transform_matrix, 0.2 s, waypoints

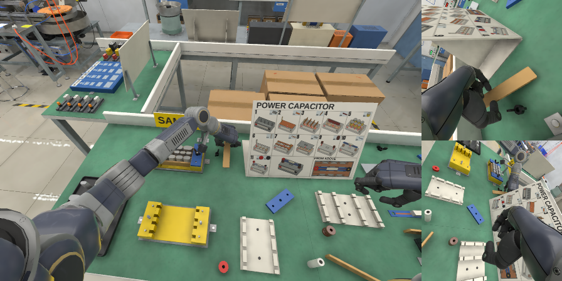R 332 -378 208, 0 0 -100, 41 91 0, 13, tips 17 27 106, 17 66 108, 6 44 74, -10 40 66, -22 40 59. L 595 -12 32, 28 0 -96, 0 100 0, 13, tips 17 -27 107, 17 -66 108, 6 -44 65, -10 -42 57, -21 -41 52. Base. Head 6 50. Camera 110 7 646, 64 7 -77, 11 -99 0
right matrix: -0.910 0.414 0.001 0.332 0.414 0.910 0.001 -0.378 -0.001 0.001 -1.000 0.208; gripper: 0.013; thumb: 0.017 0.027 0.106; index: 0.017 0.066 0.108; middle: 0.006 0.044 0.074; ring: -0.010 0.040 0.066; little: -0.022 0.040 0.059
left matrix: -0.961 0.003 0.278 0.595 0.002 1.000 -0.003 -0.012 -0.278 -0.003 -0.961 0.032; gripper: 0.013; thumb: 0.017 -0.027 0.107; index: 0.017 -0.066 0.108; middle: 0.006 -0.044 0.065; ring: -0.010 -0.042 0.057; little: -0.021 -0.041 0.052
base: 0.000 0.000 0.000
head: 0.110 0.874

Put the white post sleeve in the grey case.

right matrix: -0.910 0.414 0.003 0.332 0.414 0.910 0.001 -0.378 -0.002 0.003 -1.000 0.208; thumb: 0.018 0.027 0.106; index: 0.018 0.066 0.107; ring: -0.010 0.040 0.065; little: -0.021 0.040 0.059
left matrix: -0.961 0.003 0.277 0.569 0.002 1.000 -0.004 -0.012 -0.277 -0.003 -0.961 0.032; gripper: 0.000; thumb: 0.017 -0.031 0.105; index: 0.018 -0.062 0.106; middle: 0.006 -0.045 0.064; little: -0.022 -0.041 0.052
